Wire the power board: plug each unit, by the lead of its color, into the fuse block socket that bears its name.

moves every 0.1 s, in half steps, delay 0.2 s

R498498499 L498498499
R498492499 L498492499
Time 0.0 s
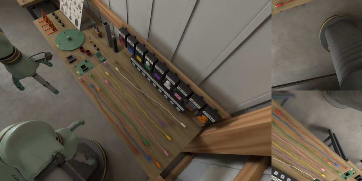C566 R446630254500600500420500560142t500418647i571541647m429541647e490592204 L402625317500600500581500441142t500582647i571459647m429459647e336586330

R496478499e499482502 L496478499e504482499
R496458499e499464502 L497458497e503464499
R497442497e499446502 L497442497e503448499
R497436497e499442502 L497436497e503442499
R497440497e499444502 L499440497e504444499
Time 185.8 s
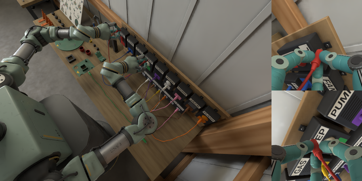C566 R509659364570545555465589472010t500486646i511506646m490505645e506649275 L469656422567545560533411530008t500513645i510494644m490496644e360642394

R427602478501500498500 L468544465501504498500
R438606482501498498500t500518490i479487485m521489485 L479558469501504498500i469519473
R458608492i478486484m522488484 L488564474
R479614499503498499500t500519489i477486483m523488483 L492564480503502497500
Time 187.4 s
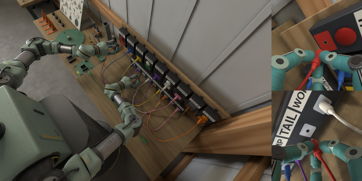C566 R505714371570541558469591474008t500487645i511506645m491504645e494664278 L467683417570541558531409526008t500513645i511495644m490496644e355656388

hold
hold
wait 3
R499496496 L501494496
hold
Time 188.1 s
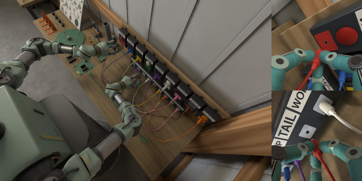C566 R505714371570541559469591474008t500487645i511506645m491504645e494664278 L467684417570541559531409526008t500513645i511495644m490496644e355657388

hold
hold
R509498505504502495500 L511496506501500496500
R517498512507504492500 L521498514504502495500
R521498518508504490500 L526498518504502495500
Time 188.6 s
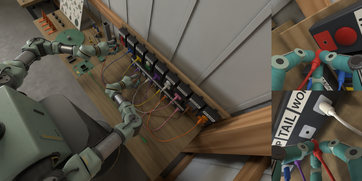C566 R506714371570540559469591474008t500487645i511506645m491504645e494664278 L467683417570540559531409526008t500513645i511495644m490496644e356657388

R522496516 L522498516
R519496513504502495500 L519496513503500497500
R517496510 L516496510
R518496509 L516496508
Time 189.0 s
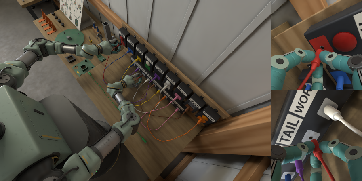C566 R509714375573535558473594478008t500487645i511506645m491504645e492665280 L471683421572538559529407524008t500513645i511495644m490496644e359657388

R520498509 L517496510500500500500
R524498511 L521498514
R526498511 L522498514
R524498511i468479471m533483471
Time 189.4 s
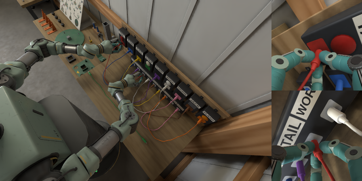C566 R511714376573534559473594479008t500488645i510507645m491505645e491664282 L473683422572537559529407524008t500512645i511494644m490495644e361658388

Li468518472
R519498507
hold
Ri467480470m532482471
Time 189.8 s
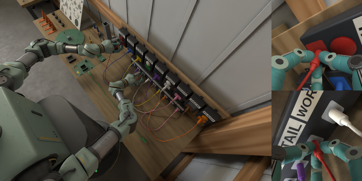C566 R512714376573535559473594478008t500488644i511507645m491505644e490664282 L474683422572537559529407524008t500512644i511493644m490494644e362658388

hold
R514498503 L509498505
R503498499 L501496498
R499498496t500514493i481488488m518490488e501496503 L497496497t500487493i482511488m517510489
R499498496t500501500i499500500m501500500 Lt500499500i499500500m501500500
R499496496t500499500i501501500m499501500 Lt500501500i501499500m499499500
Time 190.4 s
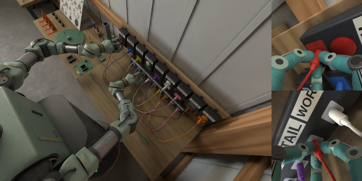C566 R511714376573534559473594478008t500488645i511507645m491505644e491664282 L473683422572537559529407524008t500512644i511493645m490494644e361658388

Rt500498499i502501500m499501500 Lt500502500i502499500m498499500
Rt500497499i502501499m498502499 Lt500503499i502499499m498499499
Rt500494500i506503500m494504500 Lt500506500i505498500m495497500
Rt500491501m492506501 L498496495t500509501i506497501m493496501
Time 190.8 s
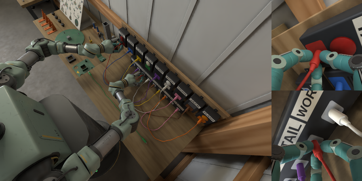C566 R512714376574534558473594478014t500485645i513508646m488506645e491663282 L474683423572537559529407524014t500515644i513492645m488493644e361658388

Rt500494502i505502501m493504502 Lt500506502m494497502
Ri503501501 Lt500504502m496498502
Lt500503502i502499501
R489492490 L493492491t500503502
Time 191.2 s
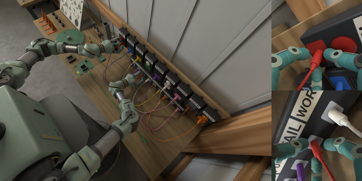C566 R511714376574534558473594479029t500477646i518511646m481511646e491663282 L473683422572537559529407524027t500521645i519489646m481489646e361658388

R471484475 L478484479t500504502
R453470460499500504500 L463476468
R443456450495500509500i501500500 L453472460499500502500
R439436446488500515500 L447464453495500507500t500499499
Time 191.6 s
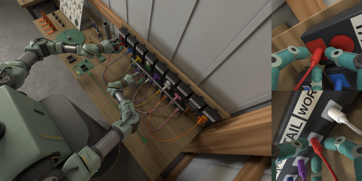C566 R508712373573535558473594478030t500477647i519511647m480511646e493664280 L470682420572537559529407524031t500524647i520488647m480489646e358657388

R434418440480500525500e529486478 L439456446488500515500
R439412434476502532500e526486482 L434452442482498521500
R452416427476508536500e521492482 L432456442479494524500
R472436418478514537500 L437470444480488520500
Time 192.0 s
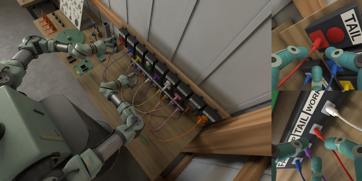C566 R497701364568549554461587470030t500477647i520511647m480511646e498663275 L461676412569545557534411529030t500523647i520488647m480489646e351651390

R494458411482520538500 L445486451481480517500
R513474405484524539500 L452502457481472512500
R522484404486528540500e524508457 L458514462481468510500
R524488402486530540500e544472460 L462520465481464510500
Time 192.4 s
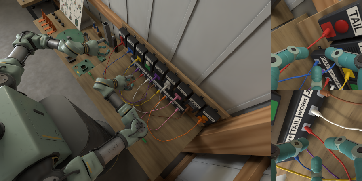C566 R494693349560569542441573466030t500477647i520511647m480511646e500666270 L450673404558558557539419543030t500523646i520488647m480489646e350646391

R524488402487530538500e565432460 L463522466482464508500
R525486401485530537500e574412454 L463522466482462508500
R523488400485532537500 L463522466485464507500
R522490402485532535500 L463524466487462508500
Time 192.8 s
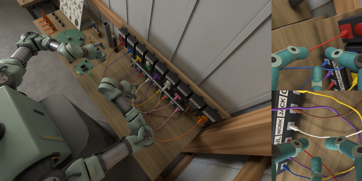C566 R498692333549583527421555472030t500477647i520511647m480511646e510658262 L444677398543567560533426559030t500523646i520488647m480489646e355649391

R519494405487534529500 L463526466489462507500
R517498411490536522500t500503499i496498499m504498499 L466526464489462507500t500497499i496502499m504502499
R514504414490538516500t500513495i484491492m516491492 L468528465490462505500t500487495i484509492m516509492
R513508417490540509500t500504499i494497498m506497498 L469530463492460504500t500496499i494504498m506503498e552470510
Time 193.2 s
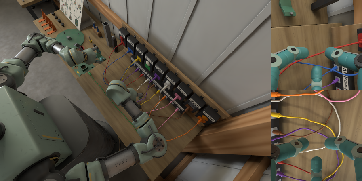C566 R501691317537592512409538485029t500478646i520511646m481511646e519647252 L437682393527573563522432570029t500523646i519489646m481489646e362650391

R509512420492542504500t500513494i484491491m516491491 L469532463495460502500t500487494i484510491m516509491e559452513
R508514424493544495500t500495503i507504504m493504504 L470532464497458503500t500505503i507496504m492496504e567438515
R505518427493544489500 L471534462497458503500e575438510
R504518429492546487500 L471534462497458501500e579436505
